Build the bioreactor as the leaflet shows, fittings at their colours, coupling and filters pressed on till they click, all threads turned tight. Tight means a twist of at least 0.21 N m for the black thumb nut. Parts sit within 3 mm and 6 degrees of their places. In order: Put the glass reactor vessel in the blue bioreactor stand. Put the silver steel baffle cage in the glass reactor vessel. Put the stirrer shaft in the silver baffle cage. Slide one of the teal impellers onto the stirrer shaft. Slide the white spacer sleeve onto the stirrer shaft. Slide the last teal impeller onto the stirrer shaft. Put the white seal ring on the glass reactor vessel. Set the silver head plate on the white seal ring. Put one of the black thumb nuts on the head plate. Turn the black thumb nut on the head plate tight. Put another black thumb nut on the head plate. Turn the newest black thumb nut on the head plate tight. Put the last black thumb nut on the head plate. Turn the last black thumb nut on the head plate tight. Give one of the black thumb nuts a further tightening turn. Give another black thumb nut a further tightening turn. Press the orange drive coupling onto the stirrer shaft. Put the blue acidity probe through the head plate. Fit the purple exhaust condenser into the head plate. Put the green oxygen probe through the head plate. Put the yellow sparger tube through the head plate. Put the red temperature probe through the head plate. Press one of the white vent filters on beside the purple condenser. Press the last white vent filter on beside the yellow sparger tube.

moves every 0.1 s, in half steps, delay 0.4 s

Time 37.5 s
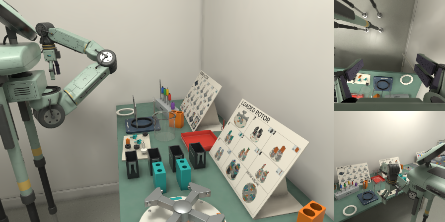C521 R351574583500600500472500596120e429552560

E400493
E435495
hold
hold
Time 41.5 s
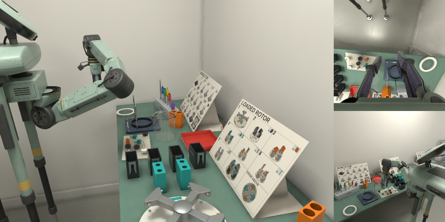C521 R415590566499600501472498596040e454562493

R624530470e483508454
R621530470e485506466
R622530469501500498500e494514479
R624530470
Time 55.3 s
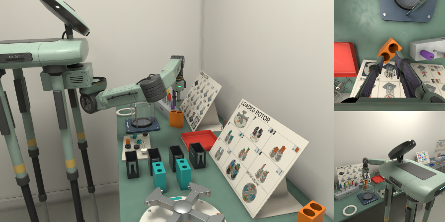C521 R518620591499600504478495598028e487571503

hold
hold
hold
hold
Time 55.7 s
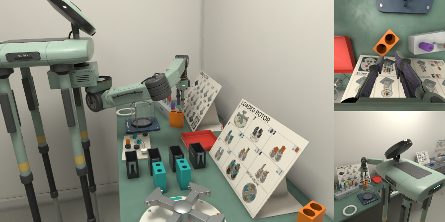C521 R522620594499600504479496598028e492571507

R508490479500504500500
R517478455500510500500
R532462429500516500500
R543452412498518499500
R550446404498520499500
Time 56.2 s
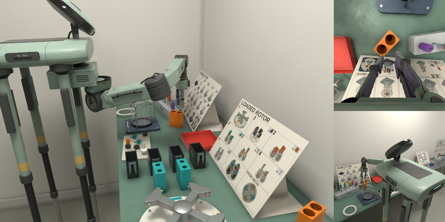C521 R522620594499600504479495598028e492571507

R553448407497522501500
R555454414497522501500
R557466419496522499500
R567492421496522499500
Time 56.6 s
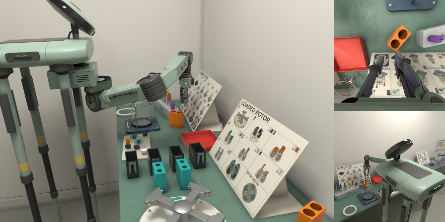C521 R528613581500600504489496599028e487569499

R579518423498522499500
R591536432497524501500
R597542439496524499500
R601542445496524499500
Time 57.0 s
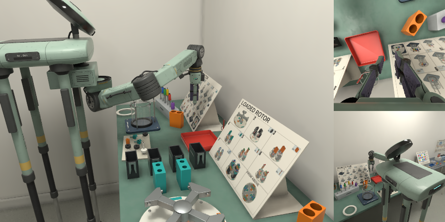C521 R539603562500600503505497600028e481566495

R603542450496524499500
R602540458498522499500
R596536468497518497500
R572528481497514497500
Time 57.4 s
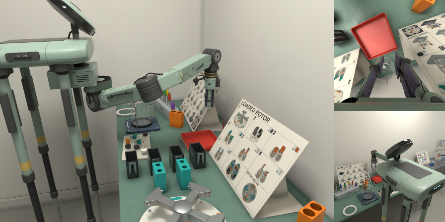C521 R557609547499600502522498598028e485570497

R544522491497508497500
R520512497499504497500
R508504501
hold
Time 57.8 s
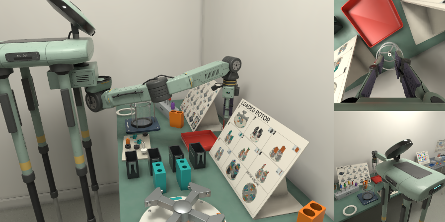C521 R578617538499600501537500593028e494574509

hold
hold
hold
hold
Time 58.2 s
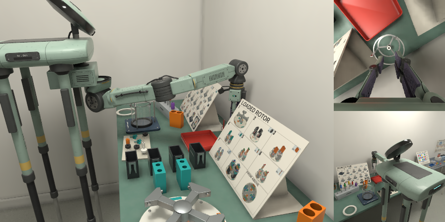C521 R584620536500600500541500591028e498576515

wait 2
R494526500500494500500
R489550500500488500500
R491568501500488500500
R496568500
R497568501500498500500
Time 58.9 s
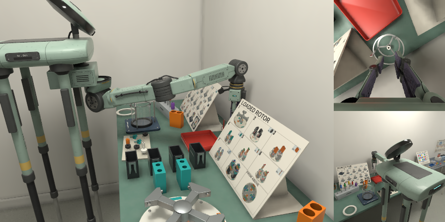C521 R584620536500600500541500591028e498576515

R500564500
R500558500
R500548500
R500526500
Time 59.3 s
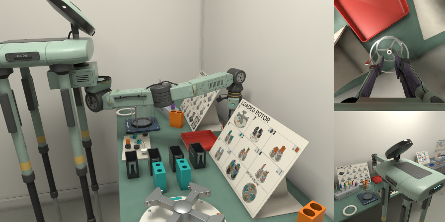C521 R582632536500600500534500594028e496582510

R500508500
hold
R500500500500500500479
hold
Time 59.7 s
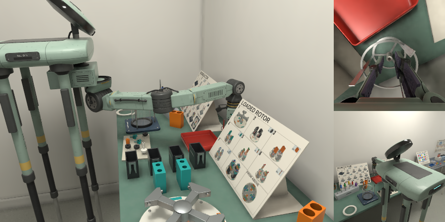C521 R582644536500600500534500594028e496588508

hold
hold
hold
hold
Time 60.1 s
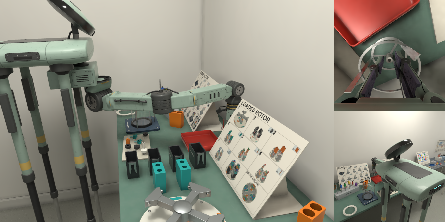C521 R582645536500600500534500594025e496588508

hold
hold
hold
hold
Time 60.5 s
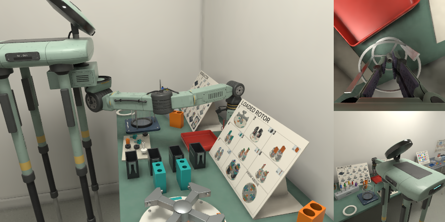C521 R582645536500600500534500594014e496588508

R500472500
R500442500
R499418502
R497406501
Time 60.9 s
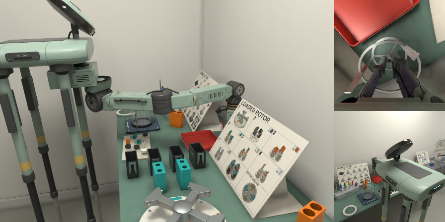C521 R582645536500600500534500594014e496588508

R496402500499502502500
R485404501499506502500
R454420503500516500500
R419436505500528500500
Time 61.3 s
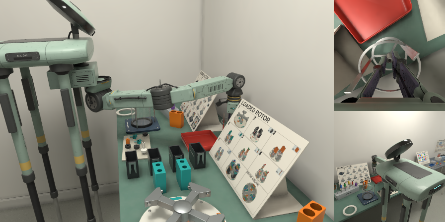C521 R582633537500600500534500594014e496583509

R390446507500540500500
R374450509502546501500
R368456509501546503500
R368456509501546503500e418454440
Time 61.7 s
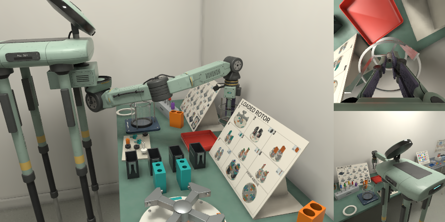C521 R576615537500600499541500591014e494573509

R374458509501546503500
R381460510501544503500
R405468508501534503500
R433478506501524503500
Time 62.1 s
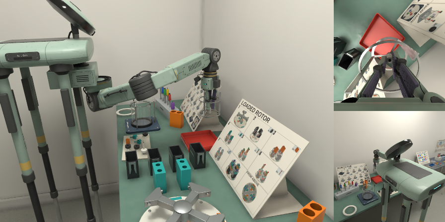C521 R550605539501600499568500574014e478566492

R464490503
R489496502501504503500
R500500500
hold
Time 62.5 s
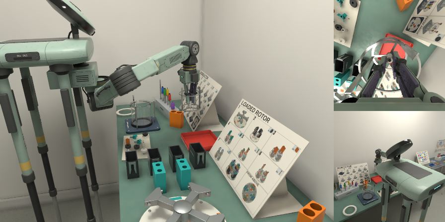C521 R528597541501600499585499552014e462557483

hold
hold
B497501504
B490505516
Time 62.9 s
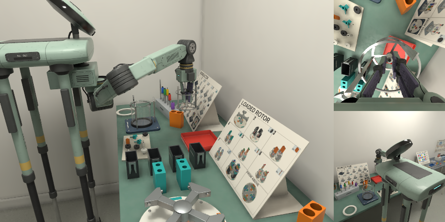C521 R525596541500600500587500549014e460556482

B479512533
B468518549
B461521560
B458522565
B457522567
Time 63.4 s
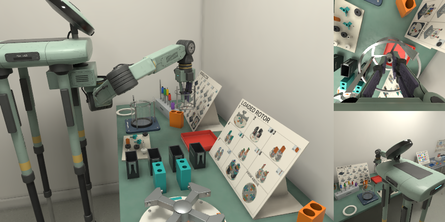C521 R522597546499600500586500552014e459556484

B460521563
B467517552
B476512537
B488506520
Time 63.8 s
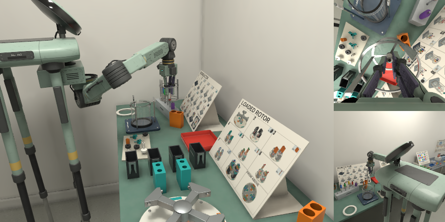C521 R501596579500600500575500566014e450556505

hold
hold
hold
hold
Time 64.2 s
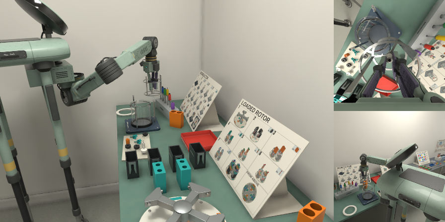C521 R480596602501600499565500576014e439556524

hold
hold
R496500499500504500500
R477500493500526500500
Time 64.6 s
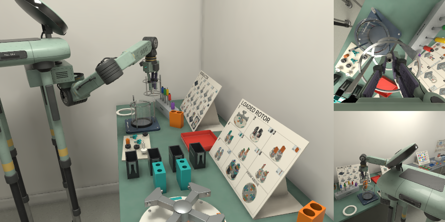C521 R480596602500600500565500576014e439556524

R454504486500552500500e481506473
R428512480500576500500e483528459
R419522477502586501500e470520453
R438530480502568501500e465502464
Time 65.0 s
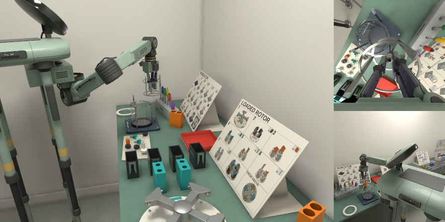C521 R479596602500600500567500574014e438556524

R462532489500542503500e483510477
R483524496500520503500e498514490
R496510499499508502500e503508497
hold
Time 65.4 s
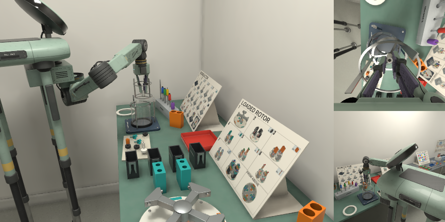C521 R465600598501600500596499530014e433558517

hold
hold
hold
hold
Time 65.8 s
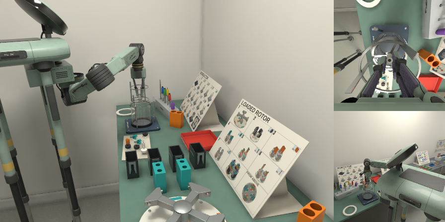C521 R462604597500600500599500516014e431560514

R500508500500500503500
R499518502499500507500
R499522502499500507500
R500518500499500507500
R500514500
R502510501
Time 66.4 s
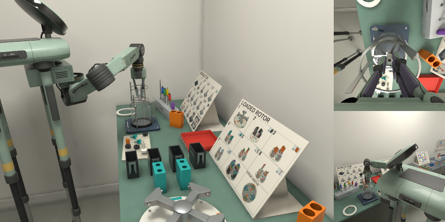C521 R462605597498600500599502516014e431560514

R503506500
R504502501
R503504500500500497500
R500508500501500493500
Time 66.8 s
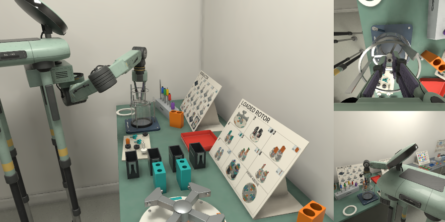C521 R462609597494600499599506516014e433562514

R496512499502500491500
R494514500502500491500
R497510500
hold
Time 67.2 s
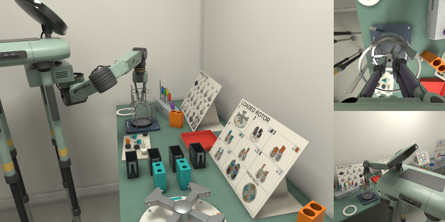C521 R462610597495600499599505516014e433563514

hold
hold
R500518500
R500540500
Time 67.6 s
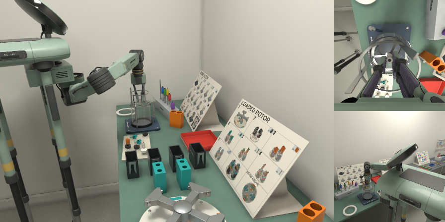C521 R462612597500600500599500516014e432563512

R500554500
R500558500
R498560499
R500562500
R500560500
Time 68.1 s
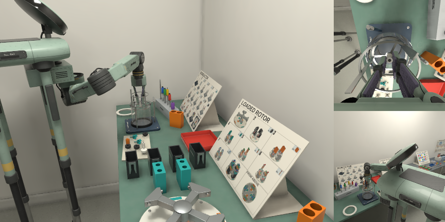C521 R462616597500600500599500516014e432565512

R499558502
R500548500
R500536500
R500520500
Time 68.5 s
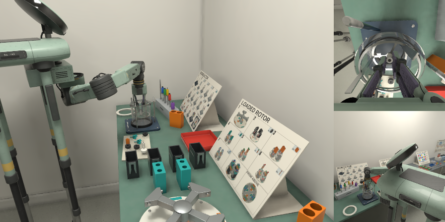C521 R462629597500600500599500516014e434571511

hold
hold
hold
R500500500500500500511
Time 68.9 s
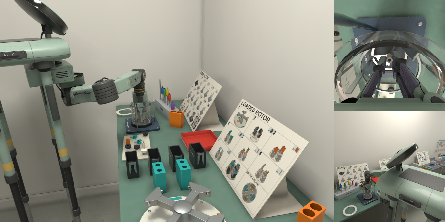C521 R462640597500600500599500516014e435575510

hold
hold
hold
hold
